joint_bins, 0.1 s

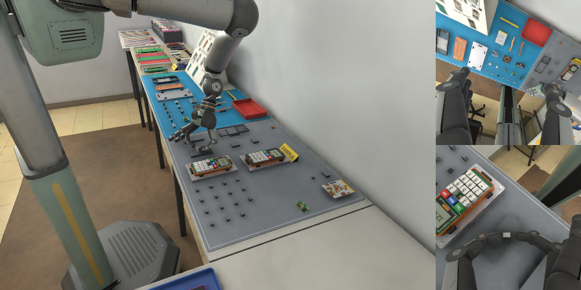R joints 79 24 -126 92 -74 13 38, 330 -232 19, -52 -21 -83, -45 89 5, 18, tips 0 -19 129, 23 102 129, 0 17 131, -23 100 131. L joints 130 4 -125 74 -72 46 -115, 595 52 429, 0 0 -100, 0 -100 0, 126, tips 0 76 145, 23 -74 147, 0 -74 147, -23 -74 147. Torso joints 883. Base. Camera -113 -866 557, 54 63 -56, 76 -65 0

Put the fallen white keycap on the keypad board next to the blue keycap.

128 128 128 128 128 128 128 37 128 128 128 128 128 128 128 128 128 128 128 128 128 128 128 128 128 128 128 255 128 128 128 128 128 128 128 128 128 128 128 128 128 128 128 128
